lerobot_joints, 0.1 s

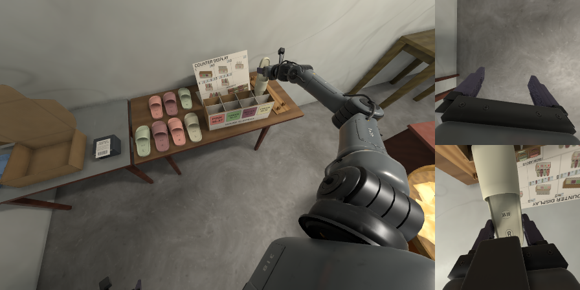R joints 5 76 -5 63 -20 -11 -99, 538 -849 1061, 74 -49 -47, 54 84 -1, 62. L joints -29 7 0 133 30 -83 121, 326 328 867, 35 14 -93, -48 -82 -30, 94. Torso joints 470. Base. Head -49 60. Camera 204 -50 1586, 33 -37 -87, -75 -66 0
{"right_j1.pos": 4.9, "right_j2.pos": 75.8, "right_j3.pos": -4.6, "right_j4.pos": 62.5, "right_j5.pos": -20.0, "right_j6.pos": -11.4, "right_j7.pos": -99.1, "right_grip.pos": 65, "left_j1.pos": -29.0, "left_j2.pos": 6.9, "left_j3.pos": -0.1, "left_j4.pos": 133.1, "left_j5.pos": 30.5, "left_j6.pos": -83.1, "left_j7.pos": 121.0, "left_grip.pos": 100, "t1.pos": 469.6, "forward.pos": 0.0, "left.pos": 0.0, "turn_left.pos": 0.0, "pan.pos": -48.6, "tilt.pos": 60.2}

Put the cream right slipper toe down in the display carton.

{"right_j1.pos": 7.6, "right_j2.pos": 72.0, "right_j3.pos": -8.1, "right_j4.pos": 59.1, "right_j5.pos": -16.7, "right_j6.pos": -10.1, "right_j7.pos": -102.6, "right_grip.pos": 61, "left_j1.pos": -29.0, "left_j2.pos": 6.8, "left_j3.pos": -0.2, "left_j4.pos": 133.1, "left_j5.pos": 30.5, "left_j6.pos": -83.1, "left_j7.pos": 121.0, "left_grip.pos": 100, "t1.pos": 469.6, "forward.pos": 0.0, "left.pos": 0.0, "turn_left.pos": 0.0, "pan.pos": -48.5, "tilt.pos": 60.2}
